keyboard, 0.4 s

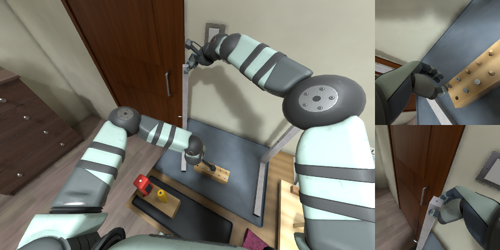R -8 248 548, -58 80 11, 4 -11 99, 7, tips 12 29 103, 12 61 104, 5 38 53, -8 36 47. L 68 608 318, 0 100 0, -34 0 -94, 18, tips 13 -24 104, 20 -55 105, 5 -55 105, -8 -34 55. Base. Head 6 48. Camera 700, 0 74 67, 100 0 0

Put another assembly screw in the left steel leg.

R> a1 x7 L> f6 s1
